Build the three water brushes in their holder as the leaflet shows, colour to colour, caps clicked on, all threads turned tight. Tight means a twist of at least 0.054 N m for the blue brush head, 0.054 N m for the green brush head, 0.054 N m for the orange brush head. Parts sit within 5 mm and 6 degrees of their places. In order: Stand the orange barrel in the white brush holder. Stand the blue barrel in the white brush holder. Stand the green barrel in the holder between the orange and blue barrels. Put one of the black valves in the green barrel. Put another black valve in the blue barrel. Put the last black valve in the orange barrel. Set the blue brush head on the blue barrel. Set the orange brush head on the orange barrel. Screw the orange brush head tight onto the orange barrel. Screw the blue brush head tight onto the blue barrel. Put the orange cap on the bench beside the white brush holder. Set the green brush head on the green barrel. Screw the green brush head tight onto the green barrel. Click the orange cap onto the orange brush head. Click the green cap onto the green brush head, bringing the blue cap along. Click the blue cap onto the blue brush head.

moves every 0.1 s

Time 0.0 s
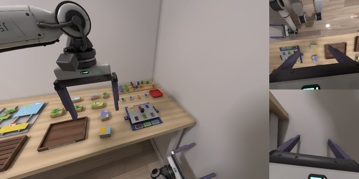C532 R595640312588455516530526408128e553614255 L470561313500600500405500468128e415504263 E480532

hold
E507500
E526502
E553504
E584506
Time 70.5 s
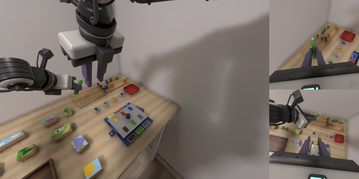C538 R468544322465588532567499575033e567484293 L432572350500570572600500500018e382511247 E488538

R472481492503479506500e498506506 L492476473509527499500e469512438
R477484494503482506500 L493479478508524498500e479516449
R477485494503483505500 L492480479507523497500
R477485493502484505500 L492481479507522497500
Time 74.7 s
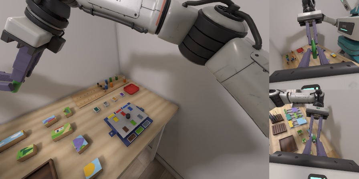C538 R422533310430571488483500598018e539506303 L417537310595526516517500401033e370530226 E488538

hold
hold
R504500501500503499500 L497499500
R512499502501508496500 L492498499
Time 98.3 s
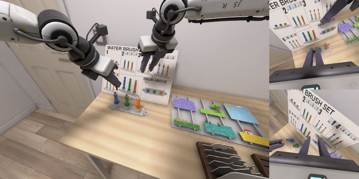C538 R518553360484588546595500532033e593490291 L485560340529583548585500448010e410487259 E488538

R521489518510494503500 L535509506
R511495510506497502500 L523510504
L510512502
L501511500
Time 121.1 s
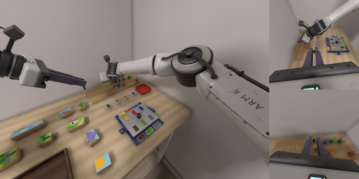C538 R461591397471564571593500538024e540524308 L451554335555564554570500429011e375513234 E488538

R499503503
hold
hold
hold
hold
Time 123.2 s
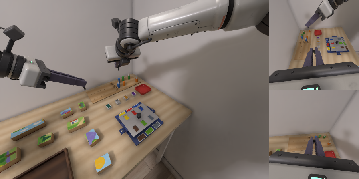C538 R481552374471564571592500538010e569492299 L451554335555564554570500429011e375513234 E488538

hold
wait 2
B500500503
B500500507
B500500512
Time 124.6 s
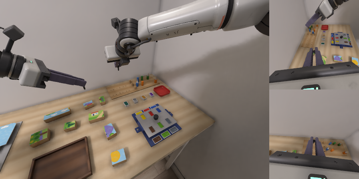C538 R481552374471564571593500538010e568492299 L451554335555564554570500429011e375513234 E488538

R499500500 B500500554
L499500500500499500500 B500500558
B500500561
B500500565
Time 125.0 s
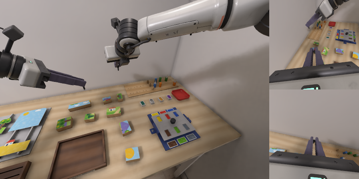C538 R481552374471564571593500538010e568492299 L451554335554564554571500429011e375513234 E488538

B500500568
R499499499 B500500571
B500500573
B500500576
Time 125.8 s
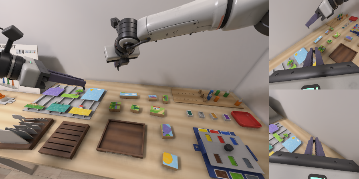C538 R480552374471564571593500538010e568492299 L451554334554564554571500429011e375513233 E488538

B500500585
B500500585
B500500585
B500500586
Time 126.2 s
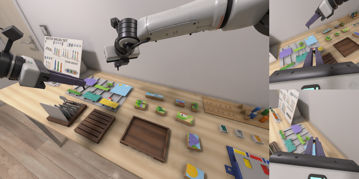C538 R480552374471564571593500538010e568492299 L451554334554564554571500429011e375513233 E488538

B500500586
B500500585
B500500584
L500500500 B500500584
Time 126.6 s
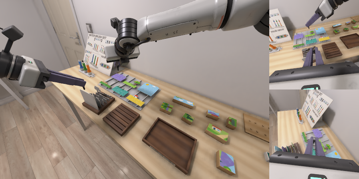C538 R480552374471564571593500538010e568492299 L451554334554564554571500429011e375513233 E488538

B500500582
B500500581
B500500579
B500500577
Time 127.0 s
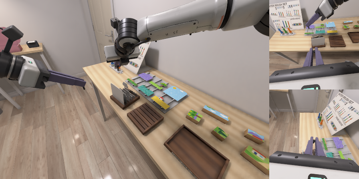C538 R480552374471564571593500538010e565492301 L451554334554564554571500429011e374513229 E488538

B500500574
B500500571
B500500568
B500500565
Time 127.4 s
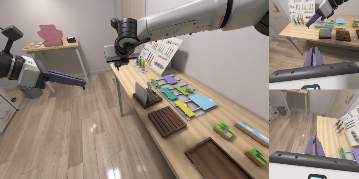C538 R480552374471564571593500538010e568492299 L451554334554564554571500429011e375513233 E488538

B500500562
B500500558
R501500500 L501500501 B500500554
B500500551
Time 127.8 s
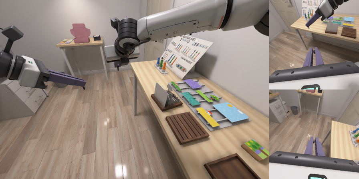C538 R481552374471564571593500538010e568492299 L451554335554564554571500429011e375513234 E488538

B500500547
B500500542
B500500537
B500500532
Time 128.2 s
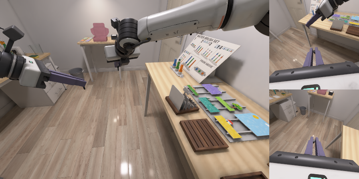C538 R481552374471564571593500538010e568492299 L451554335554564554571500429011e375513234 E488538

R501500500 B500500528
B500500523
L501500500 B500500518
R501500501 B500500513
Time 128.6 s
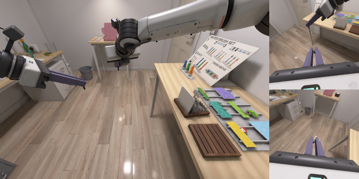C538 R481552374471564571593500538010e568492299 L451554335554564554571500429011e375513234 E488538

B500500508
R501500500
B504500500
B510500500
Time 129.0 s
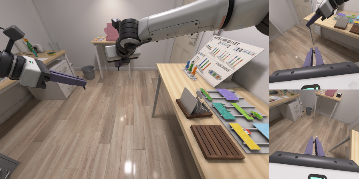C538 R481552374471564571593500538010e569492299 L451554335554564554571500429011e375513234 E488538

B518500500
L500501501500501500500 B525500500
B532500500
B538500500
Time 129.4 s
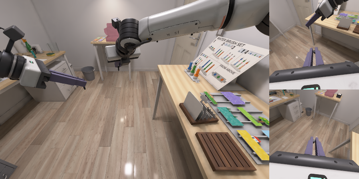C538 R481552374471564571593500538010e569492299 L451554335554564554570500429011e375513234 E488538

B544500500
B550500499
B555500499
B559500499
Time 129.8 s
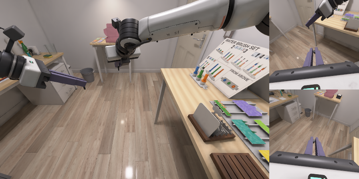C538 R481552374471564571593500538010e569492299 L451554335554564554570500429011e375513234 E488538

B563500500
B566500500
B568500499
B570500499
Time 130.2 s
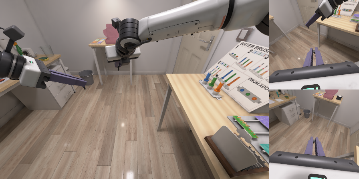C538 R481552374471564571593500538010e569492299 L451554335555564554570500429011e375513234 E488538

B571500499
B571500500
B571500500
B570500499
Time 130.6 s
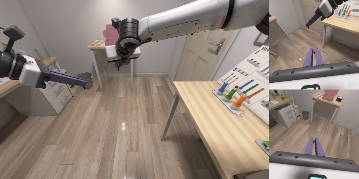C538 R481552374471564571593500538010e569492299 L451554335555564554570500429011e375513234 E488538

B568500499
B565500499
B561500500
B557500500
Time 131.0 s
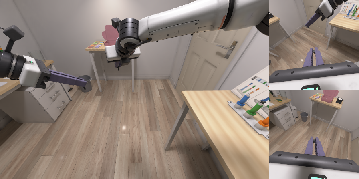C538 R481552374471564571593500538010e569492299 L451554335555564554570500429011e375513234 E488538

B552500500
B547500499
B541500499
B535500500
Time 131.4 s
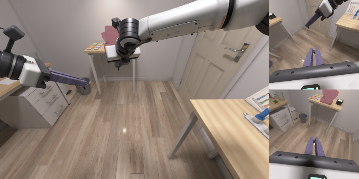C538 R481552374471564571593500538010e569492299 L451554335555564554570500429011e375513234 E488538

B528500500
B522500500
B515500500
B507500500
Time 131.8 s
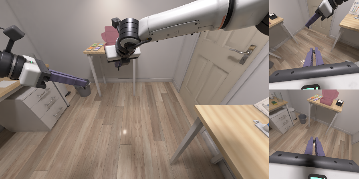C538 R481552374471564571593500538010e569492299 L451554335555564554570500429011e375513234 E488538

B502500497
B501500491
B503500483
B505500475
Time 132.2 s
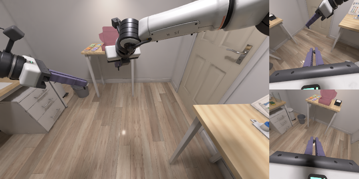C538 R481552374471564571593500538010e569492299 L451554335555564554570500429011e375513234 E488538

R501500501 L501500501 B506500466
B507499458
L501500501 B509499451
B510500445
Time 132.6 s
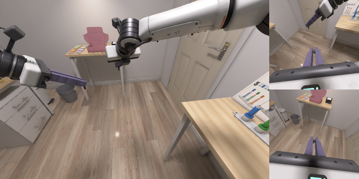C538 R481552374471564571593500538010e569492299 L451554335555564554570500429011e375513234 E488538

R501501500 B511500439
B512499433
R501500501500501500500 L501500500 B512499428
R501500501 B513499424
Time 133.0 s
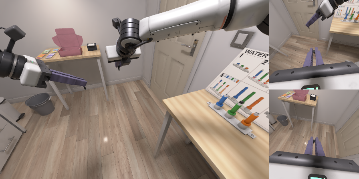C538 R482552374471564571593500538010e569492299 L451554335555564554570500429011e375513234 E488538

B514499422
L501500500 B514499420
B514499419
B514499418
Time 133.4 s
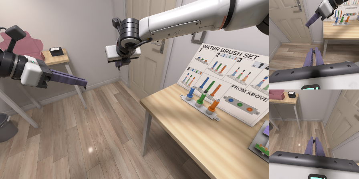C538 R482552374471564571593500537010e569492299 L452554335555564554570500429011e375513235 E488538

B514499419
B514499420
B513499423
B512499426
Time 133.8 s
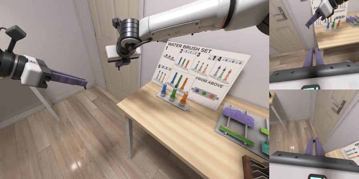C538 R482552374471564571593500537010e569492299 L452554335555564554570500429011e375513235 E488538

B512499431
B512499435
L499500500 B510499441
B509500447
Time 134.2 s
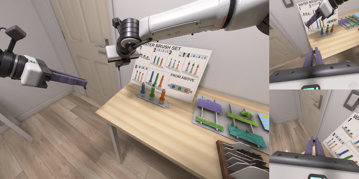C538 R482552374471564571593500537010e571492298 L452554335554564554570500429011e376513238 E488538

L499499499 B508500455
R499500500 B507500462
R499500500 B505500470
B504500478
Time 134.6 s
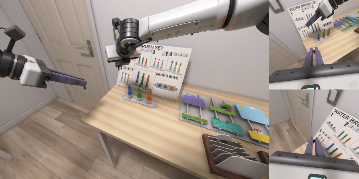C538 R482552374471564571593500537010e569492299 L451554335554564554570500429011e375513234 E488538

R499500499 B502500486
R498500500 L499500499
hold
hold
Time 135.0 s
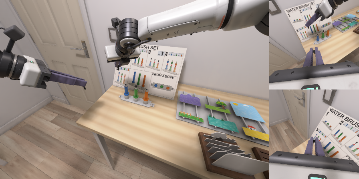C538 R481552374471564571593500537010e568492299 L451554335555564554570500429011e375513234 E488538

hold
hold
R500500499500499500500
hold
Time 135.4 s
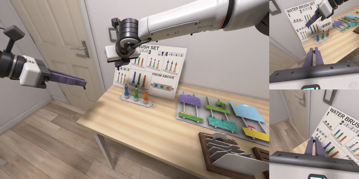C538 R481552374471564571593500538010e569492299 L451554335555564554570500429011e375513234 E488538

hold
hold
R506499496 L505499503500501500500
R515499491 L512498508500502500500
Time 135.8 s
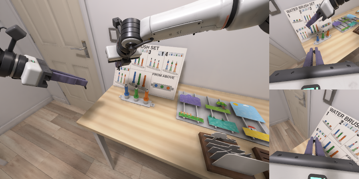C538 R483551373471564571592500538010e570492299 L453554336555564553569500428011e376513235 E488538

R528503485 L523499515500504500500
R538508479 L533502521500505500500
R544510476 L538505525500506500500
R545512475499499499500e545502484 L540505526501506500500
